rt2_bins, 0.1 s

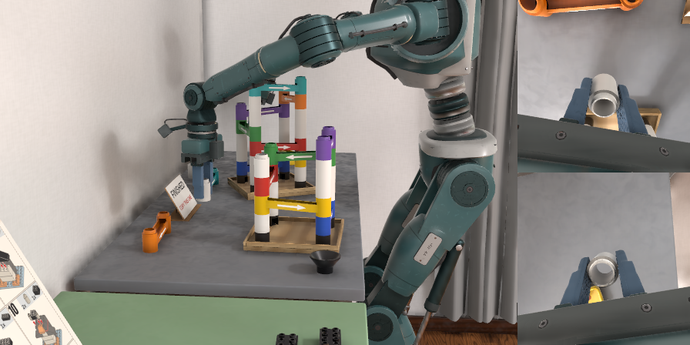R 534 -576 133, 35 2 -94, 6 -100 0, 31. L 524 320 110, 1 0 -100, -26 -96 0, 31. Base. Camera 217 1796 486, 12 -97 -22, -99 -12 -1

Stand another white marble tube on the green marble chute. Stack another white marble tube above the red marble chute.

0 128 128 148 128 129 135 255 118 136 142 128 128 128 252 128 128 128
